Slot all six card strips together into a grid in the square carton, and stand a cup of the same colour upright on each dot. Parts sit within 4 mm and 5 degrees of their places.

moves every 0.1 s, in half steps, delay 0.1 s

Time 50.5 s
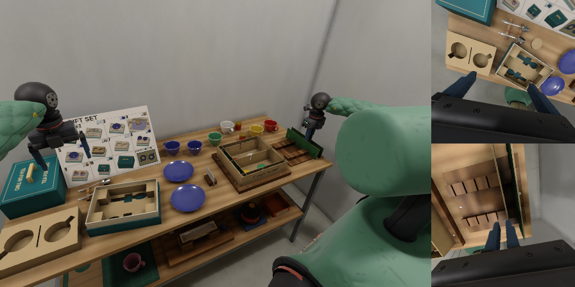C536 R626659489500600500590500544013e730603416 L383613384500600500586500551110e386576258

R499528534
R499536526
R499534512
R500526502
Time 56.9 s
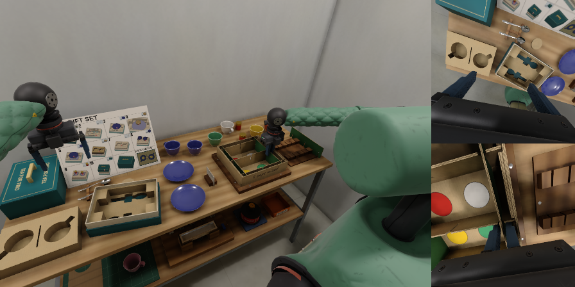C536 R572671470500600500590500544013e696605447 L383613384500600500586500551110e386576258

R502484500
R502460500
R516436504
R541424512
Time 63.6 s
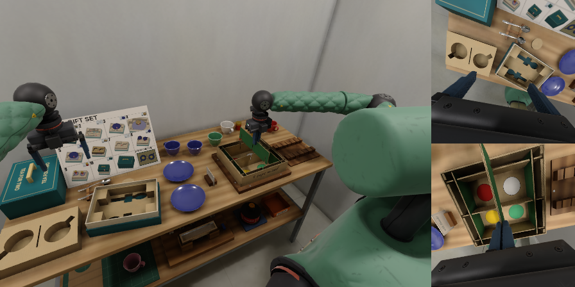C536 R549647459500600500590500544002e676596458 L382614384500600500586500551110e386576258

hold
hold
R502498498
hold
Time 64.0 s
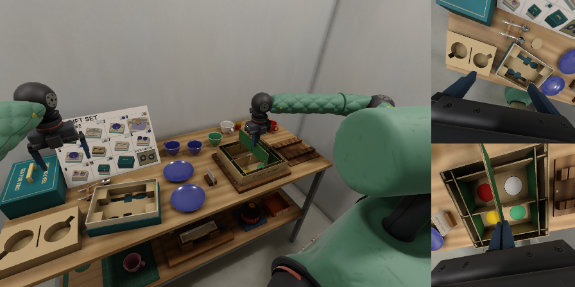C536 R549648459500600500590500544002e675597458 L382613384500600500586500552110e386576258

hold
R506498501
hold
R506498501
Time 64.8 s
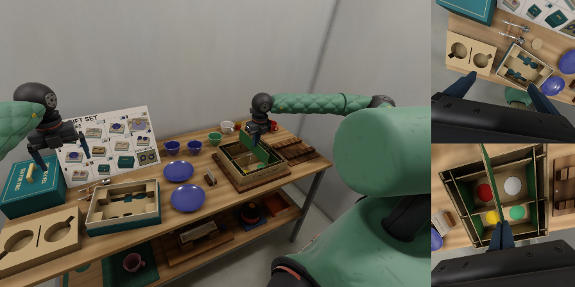C536 R549649459500600500590500544002e676597458 L382613384500600500586500551110e386576258

R502522498
R502522500
R502522500
R502524498
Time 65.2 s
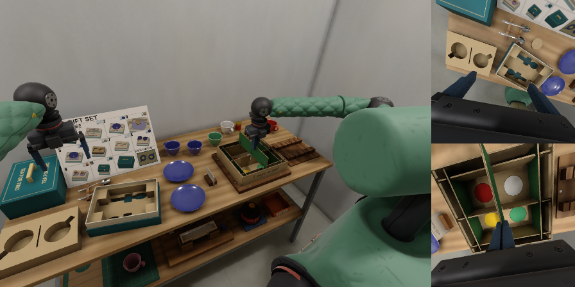C536 R549654459500600500590500544002e676599458 L382613384500600500586500551110e386576258

R502534498
R502546498e487518505
R502556500e489518505
R502558500
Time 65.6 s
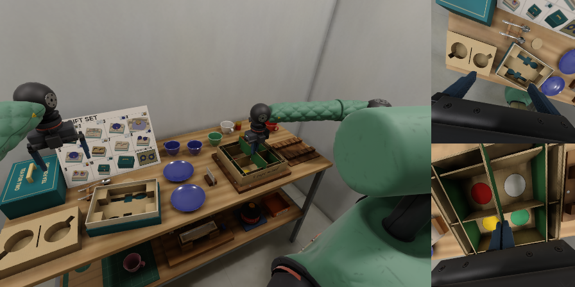C536 R549662459500600500590500544002e676602458 L382613384500600500586500551110e386576258

R504544498
R504530498
R504516498498500500500
hold
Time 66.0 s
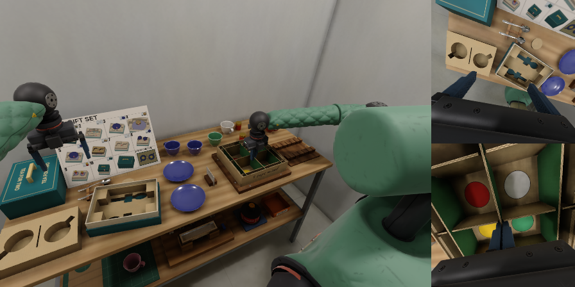C536 R549670459500600500590500544002e676605458 L382613384500600500586500551110e386576258

hold
hold
R502502500500500500540
R502502500500500500540
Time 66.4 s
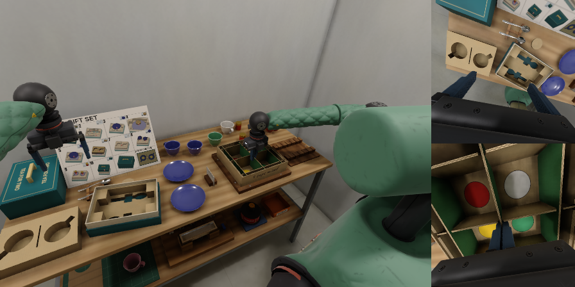C536 R549670459500600500590500544002e675605458 L382613384500600500586500552110e386576258

R502502500500500500540
R502498498500500500540
R502496498500500500540
R502496498500500500540
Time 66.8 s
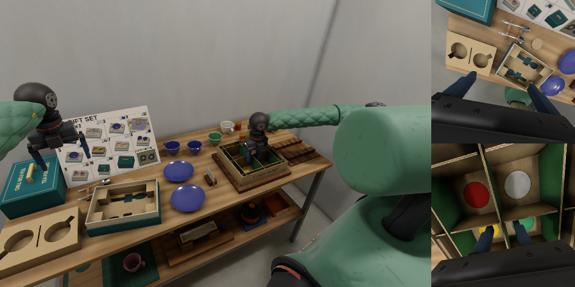C536 R549671459500600500590500544045e675605458 L382613384500600500586500551110e386576258

R502498498500500500540
R502498498500500500522
hold
hold
hold
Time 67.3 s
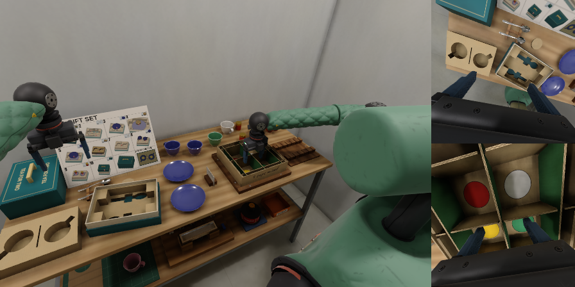C536 R549671459500600500590500544082e675605458 L382613384500600500586500551110e386576258

hold
hold
hold
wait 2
R502492500
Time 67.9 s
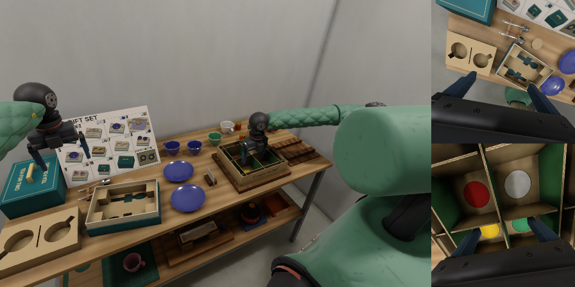C536 R549671459500600500590500544099e675605458 L382613384500600500586500551110e386576258

R502468500
R498444504
R479428524500504500500
R457430548500510500500e448472521
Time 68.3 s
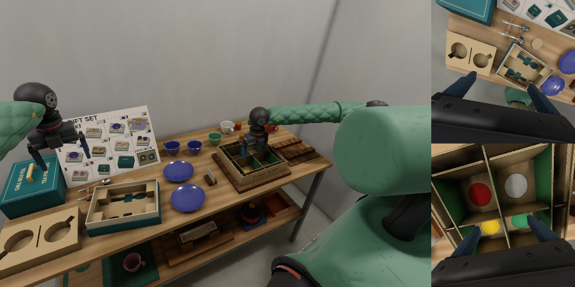C536 R548663460500600500590500543099e675603458 L382613384500600500586500552110e386576258

R432456572500516500500e425482529
R419486588500520500500e408492531
R414500592500522500500 Le501494514
R414498594502522500500
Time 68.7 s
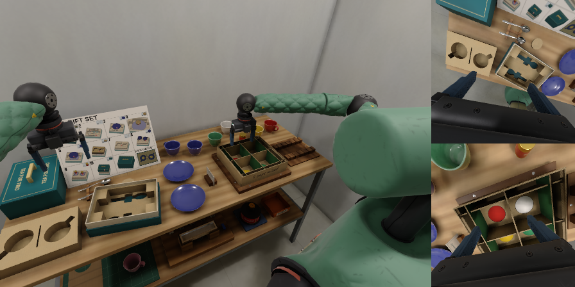C536 R533656476500600499595500532099e661599463 L382614384500600500586500551110e386576258

R414496596502520500500
R416500594502520502500
R414502594502520502500
R421506584502518500500
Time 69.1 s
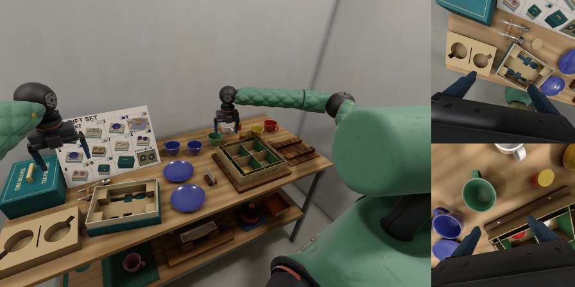C536 R514656497500600499599500517099e641599468 L382613384500600500586500551110e386575258

R443514563502512500500
R466520539
R488514517
hold
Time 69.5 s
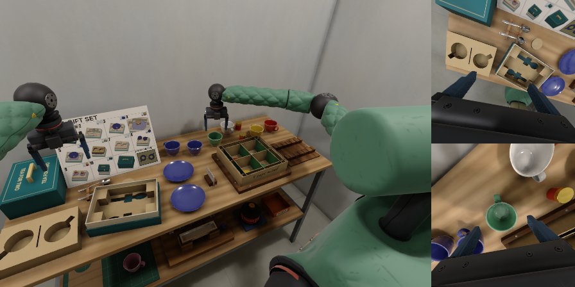C536 R503659509501600499600500510099e625600469 L382614384500600500586500551110e386575258

hold
R502498500
R500504500
R500520500500502500500
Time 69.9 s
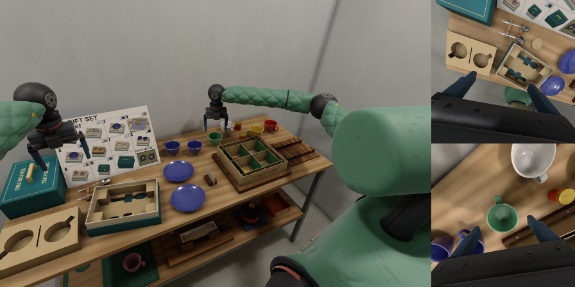C536 R503659509500600500600500510099e624601469 L382613384500600500586500552110e386575258

R500534500500504500500
R502542500
R502542498
R502536498
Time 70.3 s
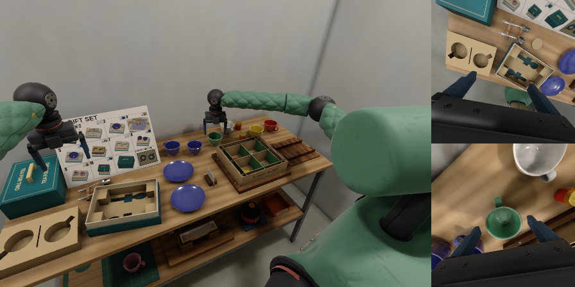C536 R502667509500600500600500508099e623604469 L382613384500600500586500552110e386575258

R502526498
R502514500
hold
hold
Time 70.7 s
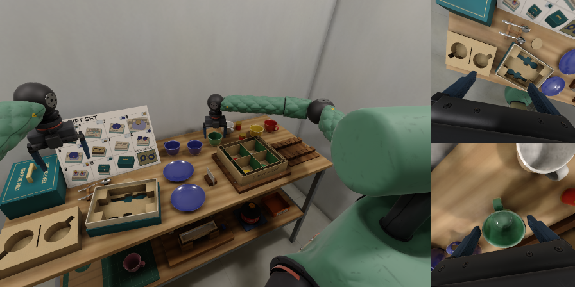C536 R502672509500600500600500508099e623607469 L382613384500600500586500551110e386575258

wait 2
R504496498502502500460
R502496498502502500460
R502496498500500500460
R502498498500498502460
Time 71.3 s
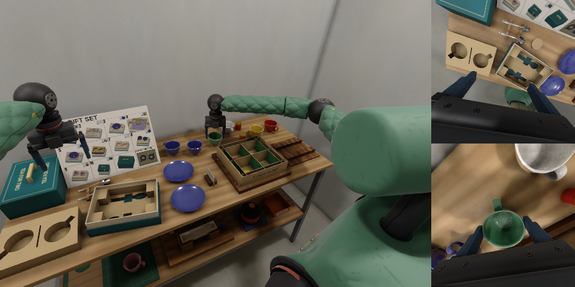C536 R502672509500600501600500507084e623607469 L382613384500600500586500551110e386575258

R502498498500500502490
R502498500500500500490
R502494500500500500490
R502476498e484494500
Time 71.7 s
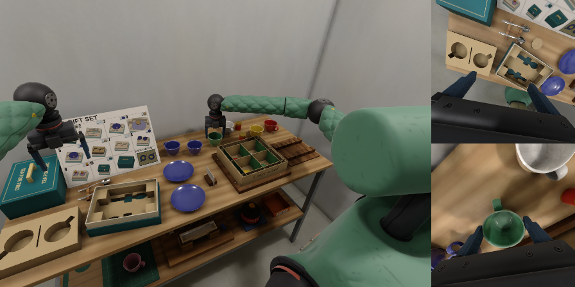C536 R502672509500600500600500508083e623607469 L382613384500600500586500552110e386575258

R504454498e486480501 Le498498516
R502430498
R504410496500502500500
R513398489500514500500
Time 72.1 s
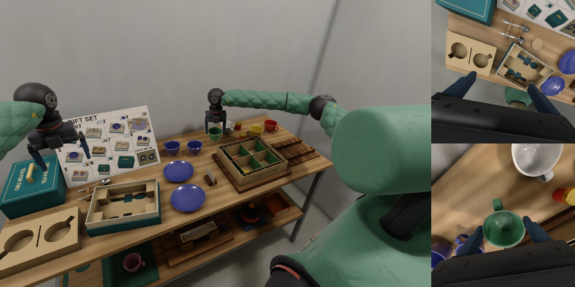C536 R502662509500600500600500507083e623602469 L382613384500600500586500552110e386575258

R528402479500528500500
R552440459498548500500
R572474443498566500500
R579496438500574500500e569498493
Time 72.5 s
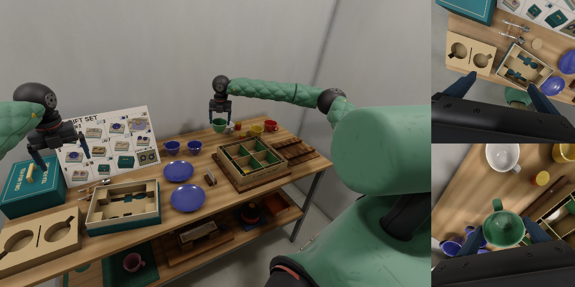C536 R510646503500600500598500480083e631595469 L382613384500600500586500551110e386575258

R579498436500576500500
R577498435500574502500
R577500435498572500500
R579500436498574500500
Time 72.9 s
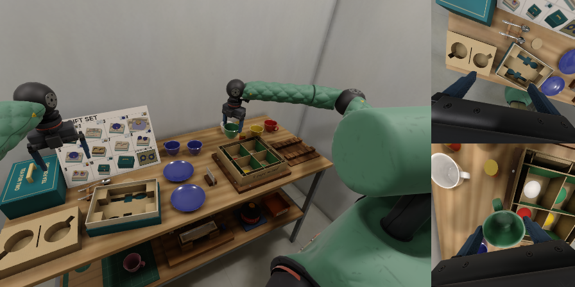C536 R526646489500600501573501432083e649594466 L382613384500600500586500552110e386575258

R581498436498576500500
R581498434500576500500e568502479
R579498434500576500500e567498477
R579498436498574500500e565500474
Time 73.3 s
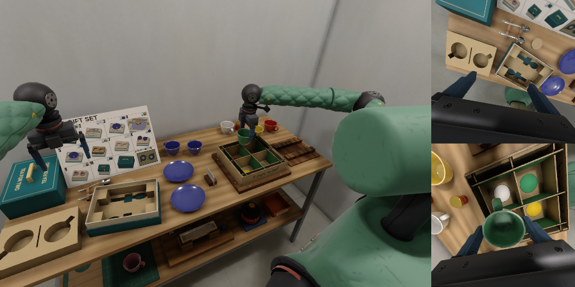C536 R542646475500600501526501404083e666594461 L382613384500600500586500551110e386575258

R579500436498572500500e571504471
R579502436498566500500
R575506439500554500500
R553520457500530500500
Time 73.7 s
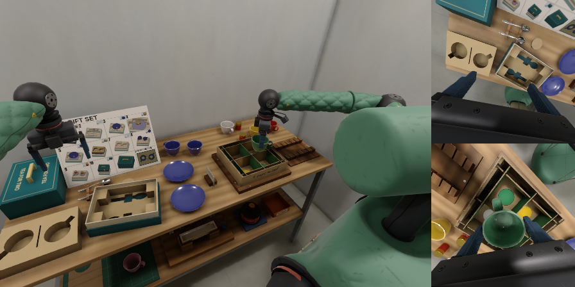C536 R559646462500600500476500403083e683594454 L382613384500600500586500551110e386575258

R531530475498512500500
R511522491498502500500
hold
hold
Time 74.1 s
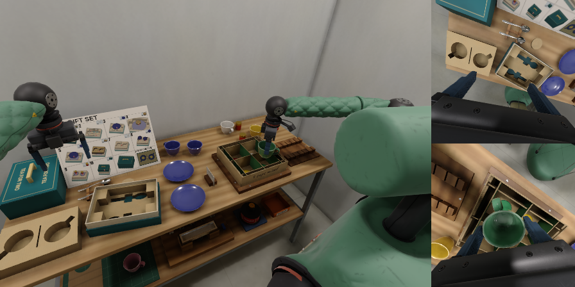C536 R564651457500600500467500406083e690597450 L382613384500600500586500552110e386575258

hold
hold
R502500498
R504518498
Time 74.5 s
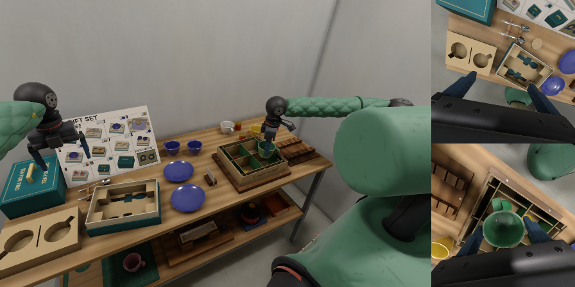C536 R564651457500600500467500406083e690597450 L383613384500600500586500551110e386575258

R504540498
R504554498e491518505
R502556498500502500500e489516507
R502554498e489518507 Le499502514
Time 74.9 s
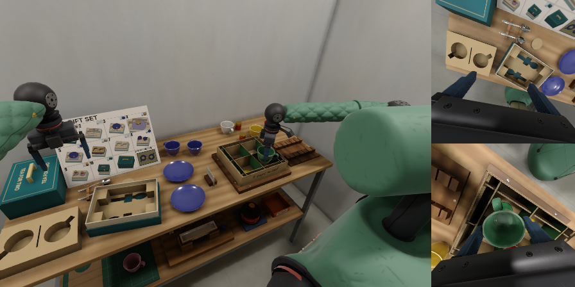C536 R564660457500600500467500406083e691600450 L382613384500600500586500551110e386575258

R502552498e487520507
R502536498
R502520500
R502508498
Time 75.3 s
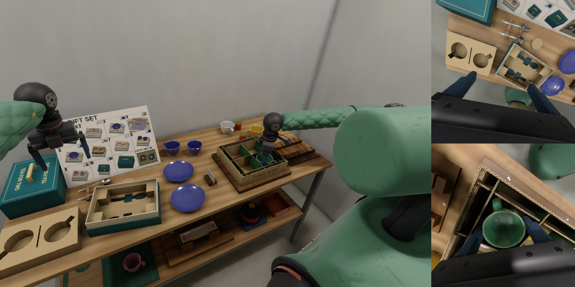C536 R564671457500600500466500406083e690603451 L382613384500600500586500551110e386576258

hold
hold
hold
R500500500500500500510
R502500500500500500507
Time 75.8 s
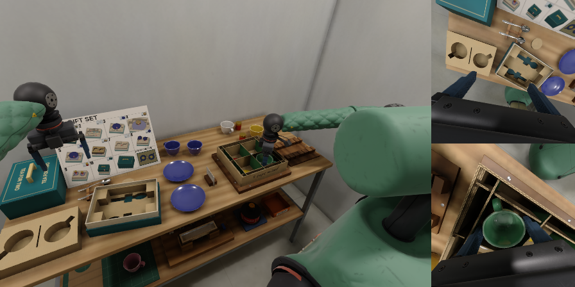C536 R565671457500600500466500406083e690603451 L382613384500600500586500551110e386575258

R502500498
hold
hold
hold
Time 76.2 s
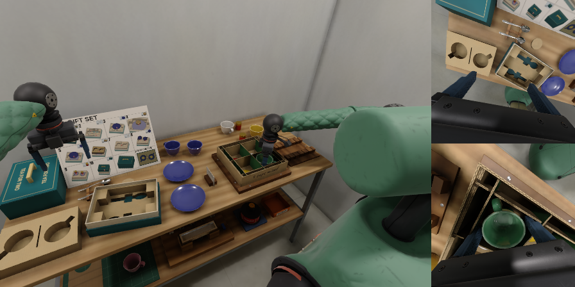C536 R564672457500600500466500406090e690604451 L382613384500600500586500551110e386575258

R502484500
R502458500
R505434513
R513420533500502500500
R522432565500508500500e504478496
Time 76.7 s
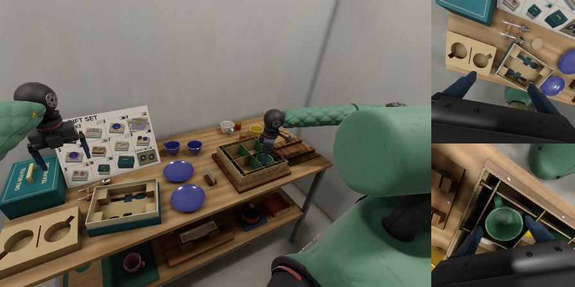C536 R565664458500600500466500406090e691601450 L382613384500600500586500551110e386575258

R530466598500512500500e504486496
R536492618500516500500
R540500625500516500500
R540498621502516500500
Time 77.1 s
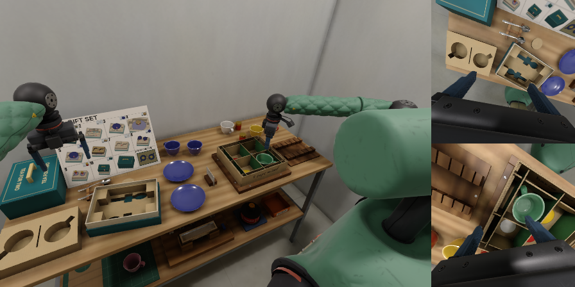C536 R570656477500600500459500409090e694599448 L382613384500600500586500552110e386576258

R540498623502516500500
R538498618502516500500e481498512
R538498620502516500500
R538496622502516500500
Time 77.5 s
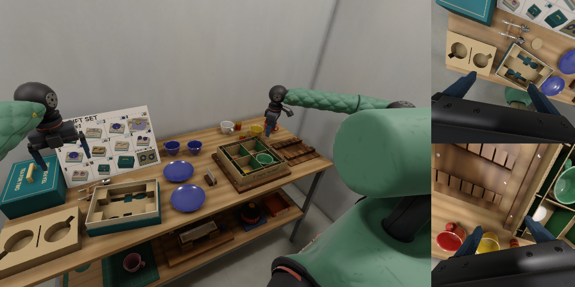C536 R578656503500600499448499414090e693599449 L383613384500600500586500552110e386576258

R536498618502516500500
R536500618502514500500
R536502618502514498500
R529508595502510498500e447498527
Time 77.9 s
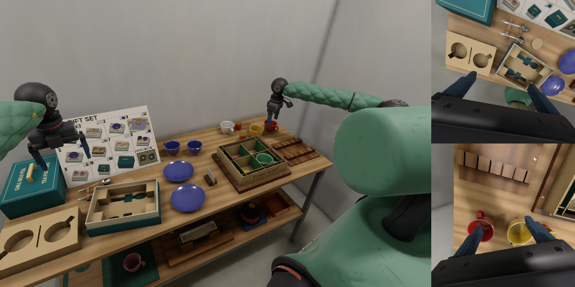C536 R586656530499600499439499421090e687599452 L383613384500600500586500552110e386576258

R520516564e455504524
R510514535502502500500e468510517
R505508513 Le498498516
R502502500e483506508 Le498512518
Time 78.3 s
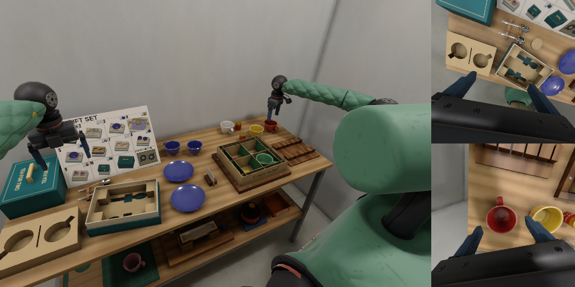C536 R591659546500600499435500424090e681599455 L383613384500600500586500551110e386574258

hold
hold
hold
hold
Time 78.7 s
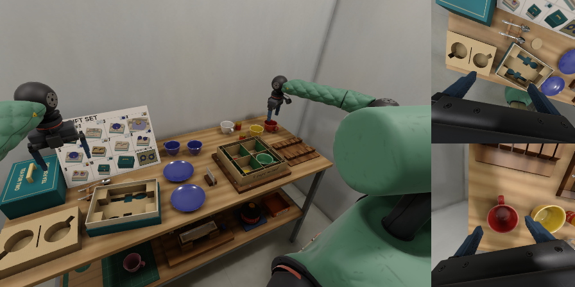C536 R591659546500600500435500424090e681600455 L383613384500600500586500552110e386576258

hold
R498496496
hold
hold
hold
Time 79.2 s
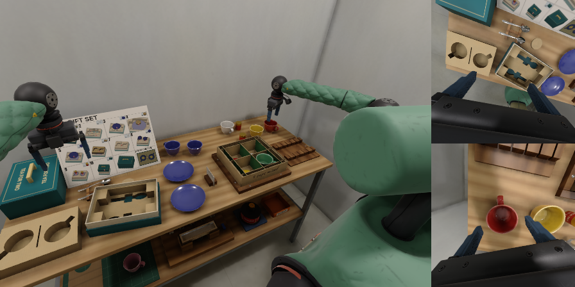C536 R591659546500600500435500424090e681600455 L383613384500600500586500551110e386576258

R502516500500512500509
R504534502500524500500
R504544502500522500500
R502540502500514500500
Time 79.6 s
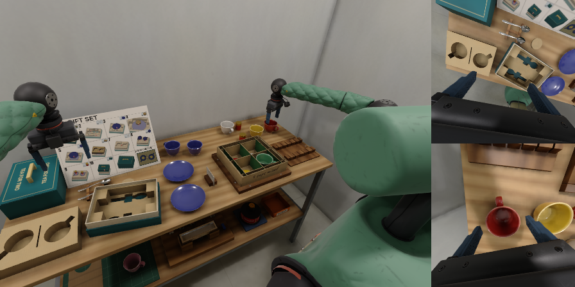C536 R591664546500600500427500432100e681601456 L383613384500600500586500552110e386576258

R502536500500508500500
R502526498
R500514498
R500502498
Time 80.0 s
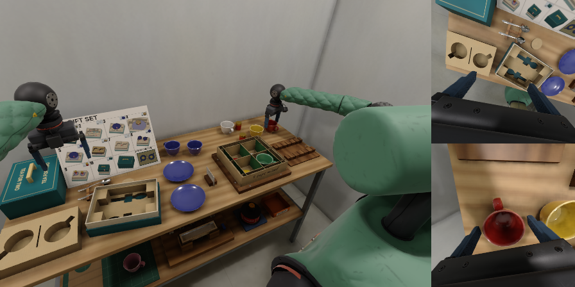C536 R591672547500600500424500435099e680604456 L383613384500600500586500551110e386576258

hold
hold
R502496498500500500460
R502496498500500500460
R500496498502500500460
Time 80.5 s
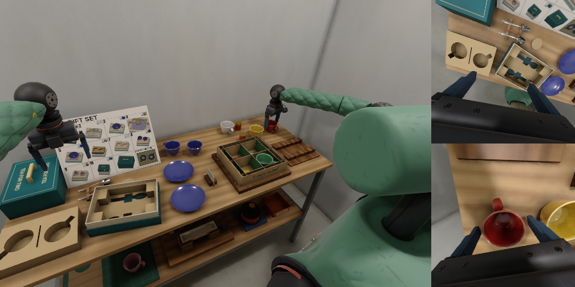C536 R591672547500600500424500435096e680604456 L383613384500600500586500551110e386576258

R500496498502500500460
R500496498500500500490
R500498498500500500490
R500496498500500500490
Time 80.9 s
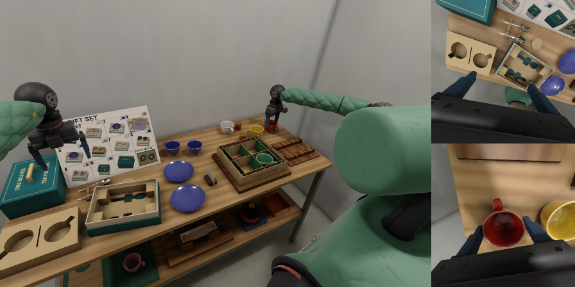C536 R591672547500600500424500435083e680604456 L383613384500600500586500552110e386576258

hold
R500486498
R500466498
R500438498
R500412498e485472507 Le499500514
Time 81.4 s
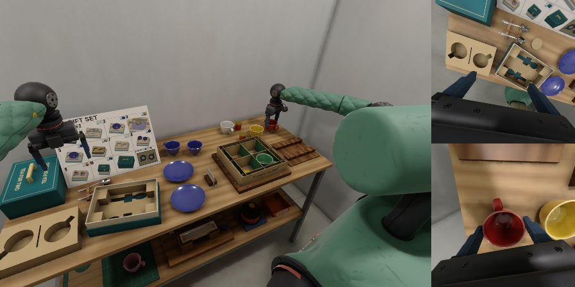C536 R591670547500600500424500435083e680604456 L383613384500600500586500551110e386576258

R495398489500490500500e485468507
R483400474500470500500e485472507
R470424461500450500500e483476506
R463462452500434500500 Le500500516
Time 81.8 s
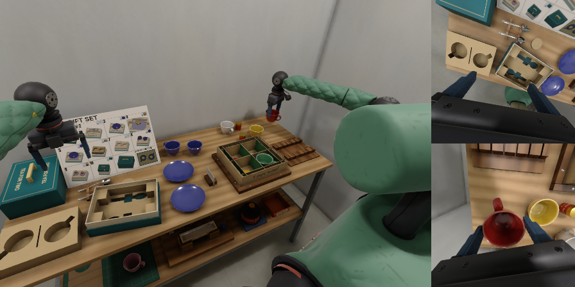C536 R590650544500600500431500428083e681597455 L383613384500600500586500552110e386575258

R459490446500424500500
R459494446500422500500
R461500444500422500500
R458496443500422500500
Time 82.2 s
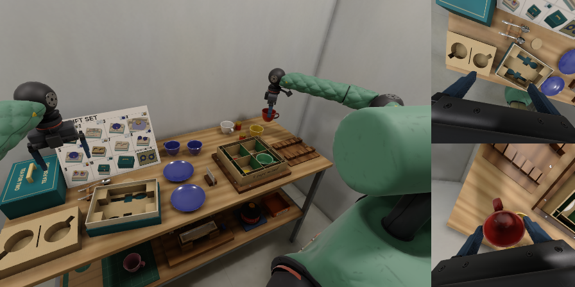C536 R581646534500600501477501403083e682595455 L383613384500600500586500551110e386575258

R459496444500424500500
R459496446500422500500
R459496446500422500500
R457496443498420500500
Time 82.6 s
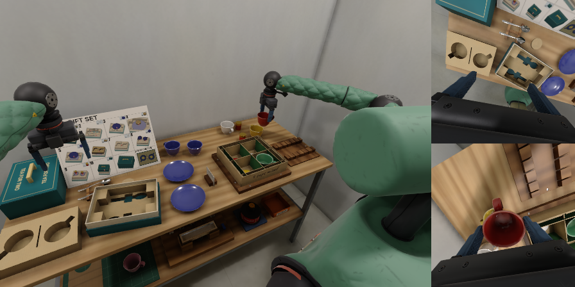C536 R572646522500600501534501406083e681596455 L383613384500600500586500551110e386575258

R459496446498424500500e475496512
R459498446500422500500
R459496446500422500500
R459496444500420500500
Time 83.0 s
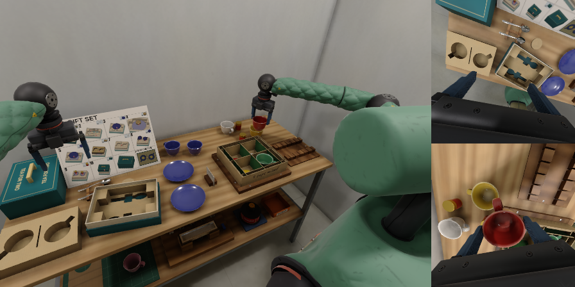C536 R563646511500600501581500441083e678595457 L383613384500600500586500551110e386575258

R459496444500422500500
R459496446500424500500e471502513
R459496446500422500500e464496514
R459496446500422500500
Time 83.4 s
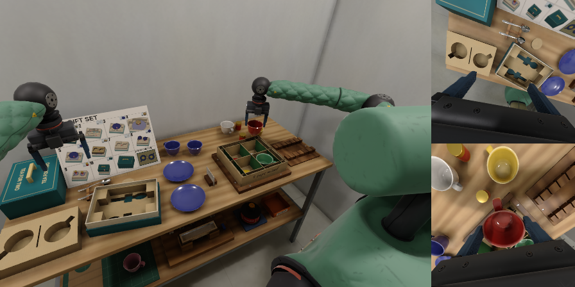C536 R554646499500600501600500496083e674596458 L382613384500600500586500552110e386575258

R459498444500420500500
R461496446500422500500
R461496446500422500500
R461498446498422500500e454500515
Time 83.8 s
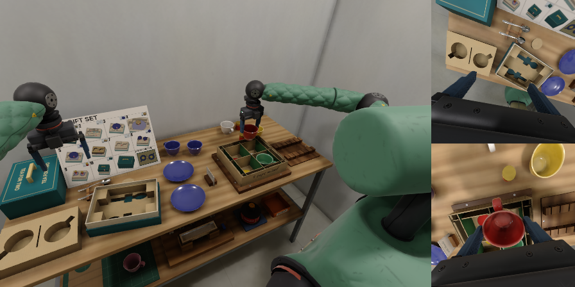C536 R545646487500600501585500552083e669596460 L382613384500600500586500551110e386575258

R458498441498426500500e454500515
R449498432500428500500e448498517
R456510439500446500500
R470526457500472500500
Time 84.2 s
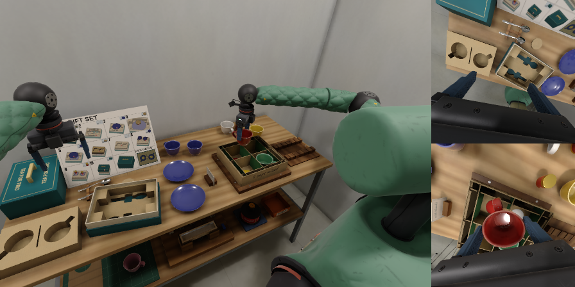C536 R535646475500600500545500590083e661595463 L382613384500600500586500552110e386575258

R488526479
hold
R502498498
hold
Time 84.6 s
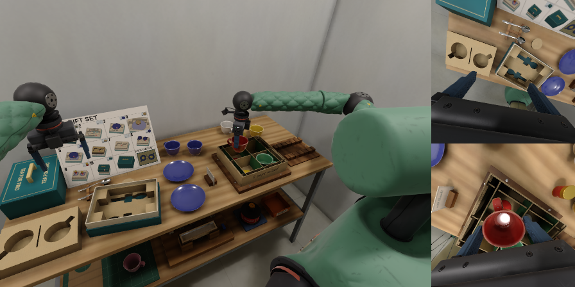C536 R530651469500600500533500594083e657597464 L382613384500600500586500551110e386575258

hold
R500518500500496500500
R500540498500494500500
R502554498500494500500
